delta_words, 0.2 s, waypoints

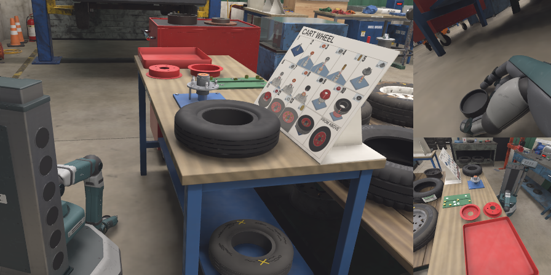R -486 1246 1759, -44 42 79, 88 0 48, 41, tips 15 8 125, 15 85 126, 6 44 75. Base. Camera 1261, 2 39 92, 100 -5 0

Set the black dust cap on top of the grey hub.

R left 1 down 1 away 2 open 1t500499500i500501500m500500500 B500500500
